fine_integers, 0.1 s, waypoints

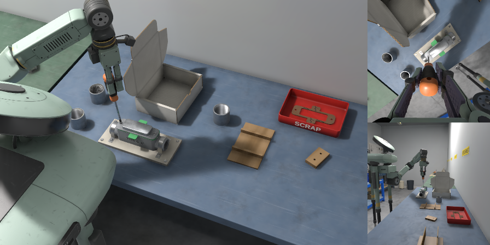R 569 71 242, 0 -1 -100, -63 -78 0, 31. Base. Camera -342 -640 1249, 61 32 -72, 43 -90 -5
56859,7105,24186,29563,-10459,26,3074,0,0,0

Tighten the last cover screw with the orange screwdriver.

56869,7182,24108,31218,-2722,-80,19,19,-61,0
